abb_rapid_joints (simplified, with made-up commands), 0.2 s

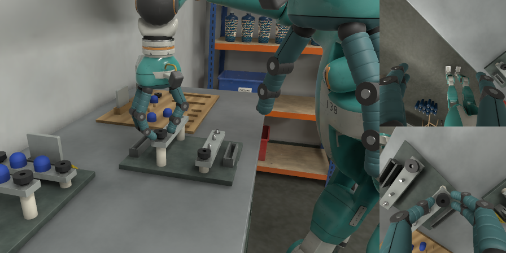R joints 113 50 -94 85 106 -78 49, 538 -120 945, -1 0 -100, 99 12 -1, 30, tips 0 -24 145, 12 23 147, -12 23 147. L joints 133 69 -106 92 -61 84 -47, 508 232 1076, 0 0 -100, 0 -100 0, 126, tips 0 75 145, 12 -74 147, -12 -74 147. Torso joints 450. Base. Camera 736 435 1180, -40 -84 -36, -91 42 2
T_ROB_R: MoveAbsJ [113.4,50.0,-93.9,85.0,106.2,-77.7,48.7], v10, fine, tool0;
T_ROB_R: g_MoveTo 30.2;
T_ROB_R: Set_thumb [0.0,-24.1,145.1];
T_ROB_R: Set_index [11.5,23.1,146.9];
T_ROB_R: Set_middle [-11.5,23.4,146.6];
T_ROB_L: MoveAbsJ [133.4,69.2,-106.5,91.9,-60.8,84.0,-47.0], v10, fine, tool0;
T_ROB_L: g_MoveTo 126.1;
T_ROB_L: Set_thumb [0.0,75.1,145.4];
T_ROB_L: Set_index [11.5,-74.0,146.6];
T_ROB_L: Set_middle [-11.5,-74.0,146.5];
Set_torso [450.1];
Set_base [0.0,0.0,0.0];

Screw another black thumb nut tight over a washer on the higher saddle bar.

T_ROB_R: MoveAbsJ [111.6,50.2,-91.8,85.1,104.7,-78.6,21.5], v50, fine, tool0;
T_ROB_R: g_MoveTo 30.5;
T_ROB_R: Set_thumb [0.0,-24.2,145.1];
T_ROB_R: Set_index [11.5,22.6,146.8];
T_ROB_R: Set_middle [-11.5,23.8,146.6];
T_ROB_L: MoveAbsJ [133.1,69.0,-106.6,91.8,-60.8,83.8,-47.0], v10, fine, tool0;
Set_torso [451.4];
Set_base [0.1,-0.1,0.0];
